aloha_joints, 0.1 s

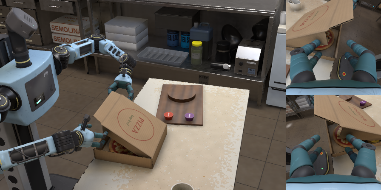R joints 57 74 -58 117 132 -54 40, 431 -127 141, 7 87 -49, 97 -17 -17, 62, tips 19 -40 131, 19 38 131, -19 40 131, -19 -40 131. L joints 70 78 -73 119 -44 50 -142, 426 133 142, 11 -87 -49, -96 -21 17, 63, tips 19 40 131, 19 -39 131, -19 -40 131, -19 40 131. Torso joints 567. Base. Camera 998 -1079 961, -30 80 -51, 95 32 -5
[1.219, 1.365, -1.272, 2.080, -0.768, 0.869, -2.472, 0.56, 0.019, 0.040, 0.131, 0.019, -0.039, 0.131, -0.019, -0.040, 0.131, -0.019, 0.040, 0.131, 0.989, 1.288, -1.010, 2.034, 2.301, -0.949, 0.700, 0.55, 0.019, -0.040, 0.131, 0.019, 0.038, 0.131, -0.019, 0.040, 0.131, -0.019, -0.040, 0.131, 0.567, 0.000, 0.000, 0.000]

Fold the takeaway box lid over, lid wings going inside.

[1.183, 1.346, -1.287, 2.048, -0.715, 0.916, -2.502, 0.43, 0.019, 0.040, 0.131, 0.019, -0.033, 0.131, -0.019, -0.040, 0.131, -0.019, 0.041, 0.131, 0.961, 1.258, -1.025, 1.993, 2.348, -1.007, 0.674, 0.42, 0.019, -0.040, 0.131, 0.019, 0.032, 0.132, -0.019, 0.040, 0.131, -0.019, -0.040, 0.131, 0.567, 0.000, 0.000, 0.000]
